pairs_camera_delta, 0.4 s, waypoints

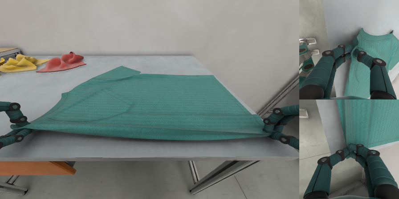R 309 79 242, -1 46 89, 1 -89 46, 0, tips 0 -8 144, 12 6 145, -12 5 146. L -312 78 238, 0 46 89, -1 -89 46, 0, tips 0 16 143, 12 1 144, -12 2 144. Base. Head 0 40. Camera 406, 0 -76 -64

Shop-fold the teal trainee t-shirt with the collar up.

R: position x=+1 y=+9 z=-1 rotation rx=-0.9 ry=-0.1 rz=-0.1 thumb thumb_x=+0 thumb_y=+24 thumb_z=-15 index index_x=+0 index_y=-18 index_z=-9 middle middle_x=+0 middle_y=-20 middle_z=-11 | L: position x=+0 y=+9 z=-1 rotation rx=-0.5 ry=+0.0 rz=+0.0 thumb thumb_x=+0 thumb_y=-21 thumb_z=-10 index index_x=+0 index_y=+16 index_z=-9 middle middle_x=+0 middle_y=+16 middle_z=-10 | head pan=+0.0 tilt=-0.1
